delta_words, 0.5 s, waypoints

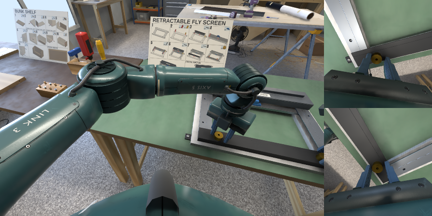R 480 388 193, -2 100 1, 54 0 84, 36. L 192 386 266, 1 100 0, 73 -1 -69, 36. Base. Head 0 45. Camera 441, 0 70 71, 100 0 0

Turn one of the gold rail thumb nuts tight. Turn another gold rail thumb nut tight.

R right 0 tipaway 1 ccw 63 tipright 1 L down 1 tipnear 1 ccw 63 B500500500 E500499
